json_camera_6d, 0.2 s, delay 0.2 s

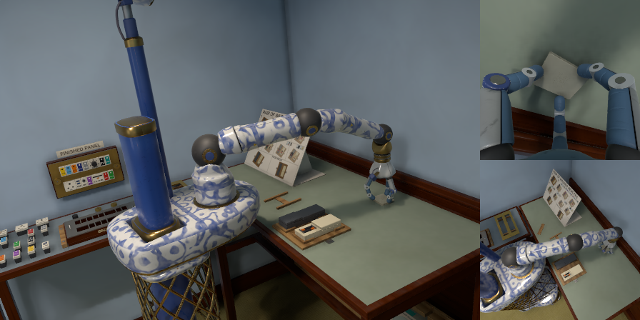R 551 139 1588, 13 93 34, -35 -28 90, 56, tips 0 -35 146, 31 17 146, -32 18 146. Base. Camera 760, -13 -93 -34
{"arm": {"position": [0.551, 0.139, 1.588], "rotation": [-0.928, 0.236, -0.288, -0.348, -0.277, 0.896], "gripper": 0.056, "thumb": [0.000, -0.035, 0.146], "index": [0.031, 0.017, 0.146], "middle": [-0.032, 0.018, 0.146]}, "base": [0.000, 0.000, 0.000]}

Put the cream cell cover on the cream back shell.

{"arm": {"position": [0.550, 0.138, 1.587], "rotation": [-0.928, 0.235, -0.288, -0.348, -0.276, 0.896], "gripper": 0.038, "thumb": [0.000, -0.030, 0.145], "index": [0.022, 0.013, 0.144], "middle": [-0.024, 0.014, 0.144]}, "base": [0.000, 0.000, 0.000]}
